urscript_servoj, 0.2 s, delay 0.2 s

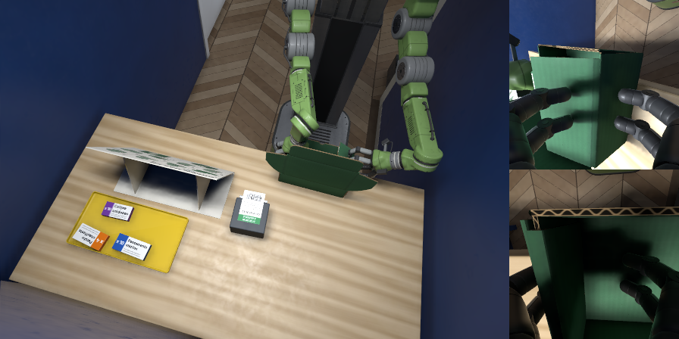R joints -14 -3 60 34 33 -112 -38, 526 -102 15, 1 -7 -100, 2 100 -6, 65, tips 19 -41 142, 18 41 141, -18 40 142, -18 -41 142. L joints 14 1 58 25 92 -123 -62, 526 117 78, -2 -78 -62, 1 62 -78, 49, tips 18 33 132, 18 -32 131, -18 -32 131, -18 33 132. Torso joints 717. Base. Camera 1115 -120 1101, -42 -9 -90, -24 97 2
servoj([-0.2456, -0.0598, 1.0556, 0.6018, 0.5701, -1.9516, -0.6714]) # right
rq_move(123) # right
set_thumb([0.019, -0.041, 0.142]) # right
set_index([0.018, 0.041, 0.141]) # right
set_middle([-0.018, 0.040, 0.142]) # right
set_ring([-0.018, -0.041, 0.142]) # right
servoj([0.2493, 0.0160, 1.0181, 0.4424, 1.6052, -2.1396, -1.0758]) # left
rq_move(155) # left
set_thumb([0.018, 0.033, 0.132]) # left
set_index([0.018, -0.032, 0.131]) # left
set_middle([-0.018, -0.032, 0.131]) # left
set_ring([-0.018, 0.033, 0.132]) # left
set_torso([0.717])
set_base([0.000, 0.000, 0.0000])

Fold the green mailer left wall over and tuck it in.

servoj([-0.2591, -0.0590, 1.0461, 0.5850, 0.5311, -1.9223, -0.6649]) # right
rq_move(95) # right
set_thumb([0.019, -0.041, 0.141]) # right
set_index([0.018, 0.054, 0.144]) # right
set_middle([-0.018, 0.041, 0.142]) # right
servoj([0.0877, -0.1015, 1.1217, 0.6247, 1.2866, -2.0959, -0.9065]) # left
rq_move(153) # left
set_index([0.018, -0.033, 0.132]) # left
set_middle([-0.018, -0.033, 0.132]) # left
set_torso([0.715])
set_base([0.000, 0.000, 0.0002])
